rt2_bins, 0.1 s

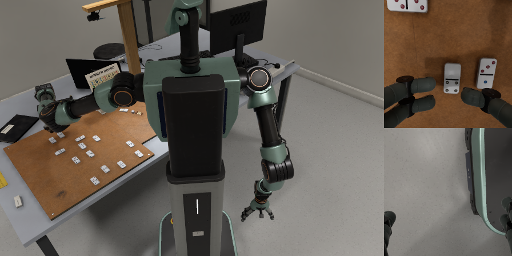R 3 -311 446, 0 0 -100, 9 100 0, 126, tips 0 -75 146, 12 74 147, -12 74 147. L 383 676 790, 0 0 -100, -63 77 1, 27, tips 0 23 129, 12 -21 131, -12 -21 131. Base. Camera -870 36 1793, 77 -3 -64, -6 -100 -3

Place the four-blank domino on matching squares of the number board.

0 128 128 128 128 128 128 0 128 128 128 128 128 128 128 128 128 128 128 128 128 128 128 200 128 128 128 128 128 128 128 128 128 128 128 128
